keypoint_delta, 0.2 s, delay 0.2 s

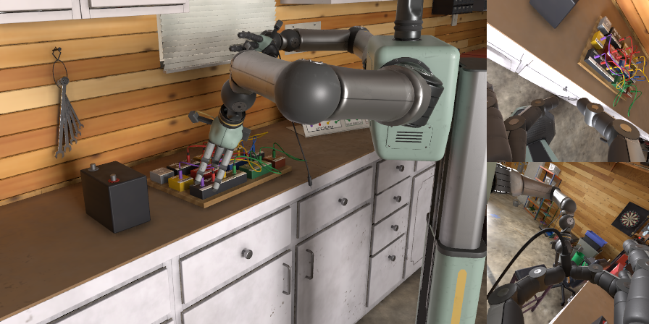R 42 182 1397, -17 9 -98, -81 -57 9, 5, tips 0 -13 128, 23 78 145, 0 10 130, -23 78 145. L -70 396 1173, -24 79 57, 30 -50 81, 23, tips 0 21 145, 23 -98 133, 0 -20 147, -23 -103 129. Base. Camera 658, -1 33 94, 100 2 0

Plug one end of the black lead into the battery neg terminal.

R498500498497498501504504500t500507496i500500500m500487492r500500500 L498501499502497503500502496t500500500i500496496m500499499r500500500 B455516434
